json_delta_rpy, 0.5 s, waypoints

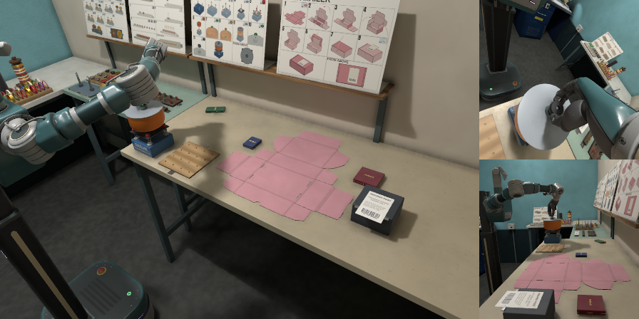R 521 -57 234, 0 0 -100, -58 82 -1, 25, tips 15 26 124, 24 66 125, 7 67 125, -10 43 55, -22 42 50. Base. Camera -202 -1177 834, 60 53 -60, 60 -79 -9

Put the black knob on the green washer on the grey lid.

{"arm": {"position": {"x": 0.7, "y": 1.1, "z": -0.3}, "rotation": {"roll": 0.3, "pitch": 0.3, "yaw": -61.5}, "grip": 0.11, "thumb": {"thumb_x": 1.3, "thumb_y": 12.9, "thumb_z": -2.8}, "index": {"index_x": -1.2, "index_y": -6.4, "index_z": -1.4}, "middle": {"middle_x": -1.2, "middle_y": -8.3, "middle_z": -1.8}, "ring": {"ring_x": -0.3, "ring_y": -0.6, "ring_z": 0.2}, "little": {"little_x": 0.4, "little_y": 0.0, "little_z": 0.0}}}
